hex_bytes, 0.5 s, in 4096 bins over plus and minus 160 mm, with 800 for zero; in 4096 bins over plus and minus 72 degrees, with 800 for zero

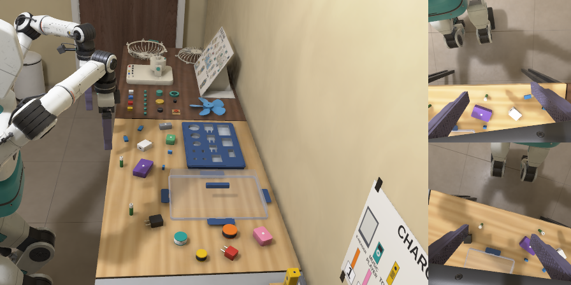R -278 796 1216, 0 100 0, -25 0 97, 128. L -402 813 1485, 0 100 0, -25 0 97, 128. Base. Camera 1091, 5 55 84, 100 -10 0

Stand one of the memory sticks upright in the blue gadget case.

8008008008008008000007318BE94C8847FD70D500800800800
